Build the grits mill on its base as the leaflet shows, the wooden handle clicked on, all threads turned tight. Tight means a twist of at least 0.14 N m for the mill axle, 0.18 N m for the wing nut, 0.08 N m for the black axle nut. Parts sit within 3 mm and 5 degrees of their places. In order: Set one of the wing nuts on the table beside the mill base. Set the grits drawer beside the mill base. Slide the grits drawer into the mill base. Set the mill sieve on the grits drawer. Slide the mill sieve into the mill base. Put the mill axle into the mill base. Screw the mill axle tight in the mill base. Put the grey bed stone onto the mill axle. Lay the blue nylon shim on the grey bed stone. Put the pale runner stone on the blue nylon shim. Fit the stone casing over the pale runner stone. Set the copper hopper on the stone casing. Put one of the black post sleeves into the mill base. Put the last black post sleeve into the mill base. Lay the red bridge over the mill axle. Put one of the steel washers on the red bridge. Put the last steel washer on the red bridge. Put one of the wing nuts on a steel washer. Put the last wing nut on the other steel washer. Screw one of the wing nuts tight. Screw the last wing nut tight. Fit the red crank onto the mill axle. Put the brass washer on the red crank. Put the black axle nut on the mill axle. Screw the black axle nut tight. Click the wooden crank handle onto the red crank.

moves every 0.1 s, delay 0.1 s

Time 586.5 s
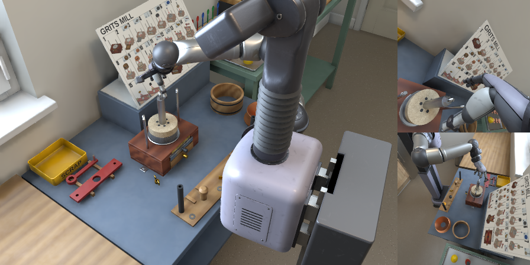C543 R465686503509600505459499591081t512490603i520590604m505589605r492534555e547642485

hold
hold
hold
hold
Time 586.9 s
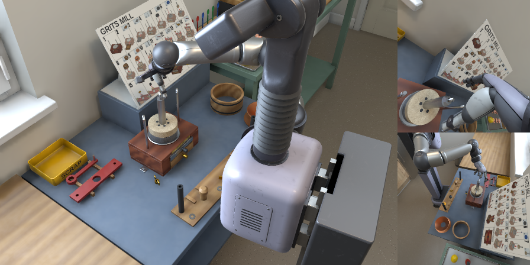C543 R465686503509600505459499591081t512490603i520590604m505589605r492534555e547646485

hold
R505502503502502501500t500513502i500492502m500493500
R510505507504504502500t500517501i500488501m500488499
R518510513507507504500i500487501m500489500
R525515518510510506500t500511500i500490499m500488500
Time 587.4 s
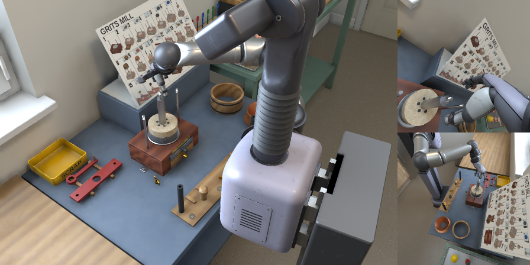C543 R467687504508599507461497592066t512502605i519580606m505581605r492534555e548646485

R533521525514513507500t500507500i500490499m500488500
R539527530518516509500t500509500i500489500m500488500
R546535536522519509500t501508500i500499500m500499500
R551541539525521509500t501518497i500495500m500496499r500500498
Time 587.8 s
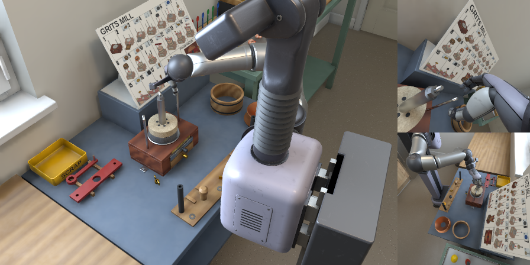C543 R477694513502598521476480595042t512512604i519567605m505567605r492534555e556648484

R555545542525520507500t500501500i500499500m500498500r500499500
R557547544523518505500t501511498i500490499m500490498r500500499
R559547546519514503500t500493501i500498500m500498500r500500501
R559546547515511502500
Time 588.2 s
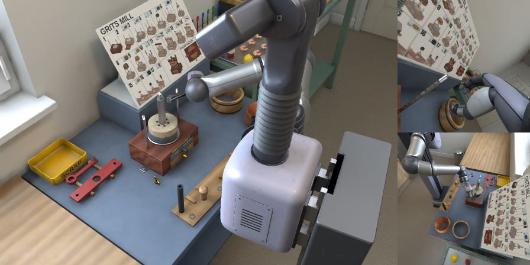C543 R494708527502589545499455589028t513522603i520562605m505562604r492534555e563650482

R559545547511507501500m500502501
R558543545508505501500
R552539540505503500500
R544534533504503500500
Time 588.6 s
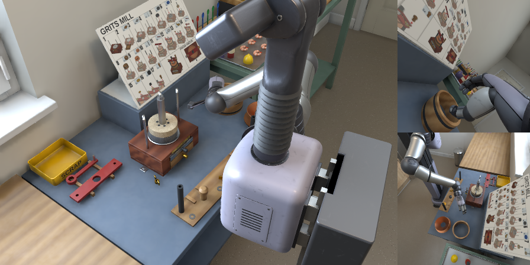C543 R512722543505583555507445583036t513515604i519564605m505564605r492534555e566652481

R530529523
R517524513
R507516505
hold
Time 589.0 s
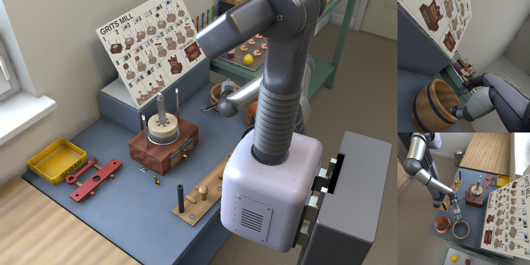C543 R522732550506582557509442581036t513515604i519564605m505564605r492534555e564654482

hold
hold
hold
R499506499
R499514499
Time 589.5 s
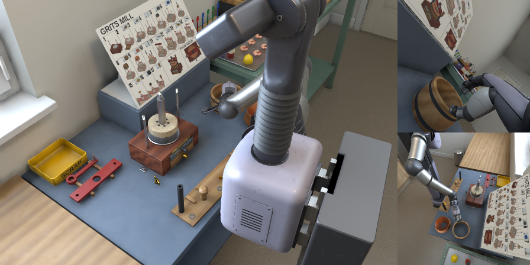C543 R523733550506582557509442581036t513515604i519564605m505564605r492534555e562655482

R500521499
R499523499
R499521499499500500500e488513501
R500519499e488512501
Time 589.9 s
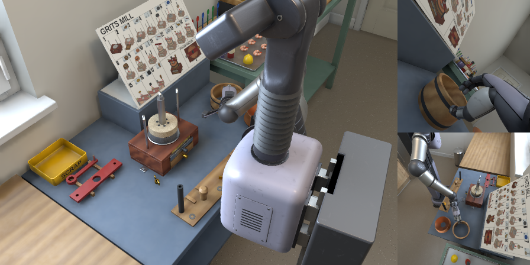C543 R523738550506582557509442581036t513515604i519564605m505564605r492534555e558657483

R500513499e493509500
R500507499500500500500
hold
Rt500504500i500496500m500496500
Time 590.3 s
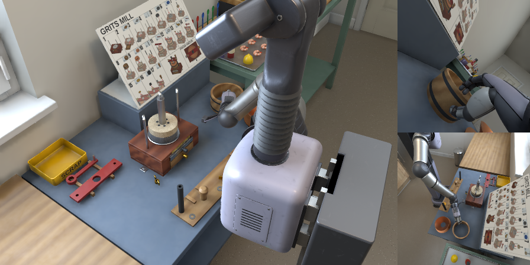C543 R523744550506582557509443582036t513515604i519564605m505564605r492534555e555660483

Rt500505500m500495500
Ri500495500
Rt500504500i500496500m500495500
Rt500503500i500496500m500495500
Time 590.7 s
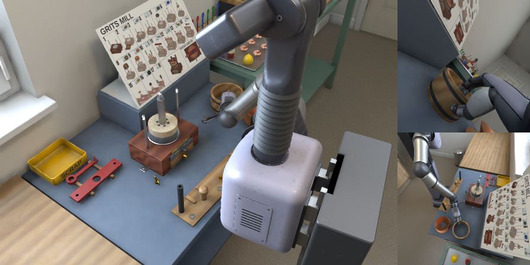C543 R523744550506582557509443582028t513519604i519560605m505559605r492534555e555660483

Rt500503500i500496500m500495500
Rt500503500i500496500m500495500
Rt500504500i500496500m500495500
Ri500496500m500495500
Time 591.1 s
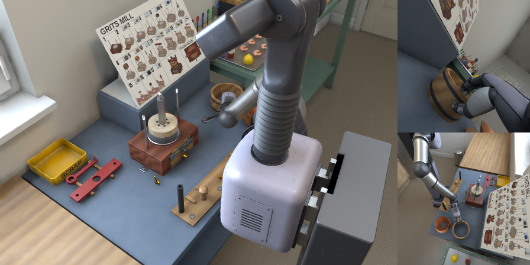C543 R523744550506582557509443582019t513523604i519555605m505554605r492534555e555660483

Rt500504500i500495500m500495500
Rt499504500i500495500m500495500
Rt499504500i500495500m500497500
Rt500504500i500495500m500500499
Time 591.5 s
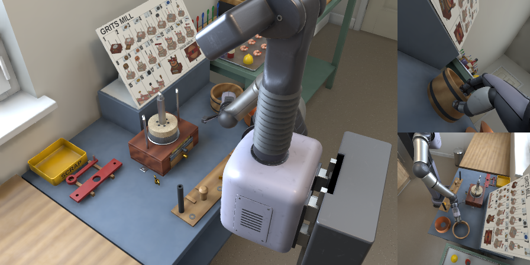C543 R523744550506582557509443582010t513527604i520550605m505549606r492534555e555660483

Rt500501500i500499500m500498499
Rt501505498i500498498m500495498
Rt501510497i499495498m499493498r500500497
Rt501513496i499494498m499492497
Rt501512496m499493497
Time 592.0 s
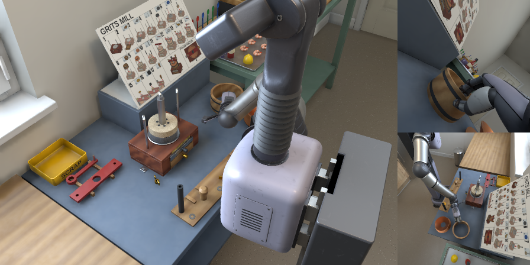C543 R523744550506582557509443582006t513529604i520547605m505547606r492534554e555660483

R500498499t501512496i499494498r500500498
R500494499r500500498
R500488499r500500498
R500481499
R500477499r500500498
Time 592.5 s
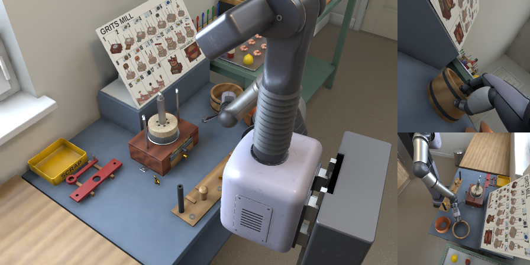C543 R523743550506582556509443582005t513529604i520547605m505547606r492534551e556659483

R499478499
R499480499
Rr500501498
R499492499501500500500
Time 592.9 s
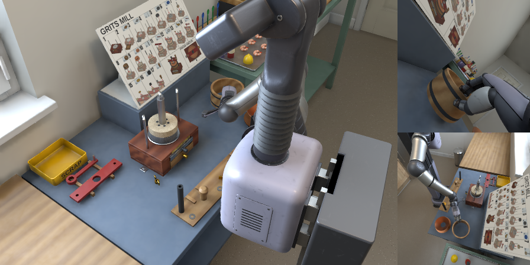C543 R523736550506582556509443582005t513529604i520547605m505547606r492534549e560656482

hold
hold
Rr500501499
hold
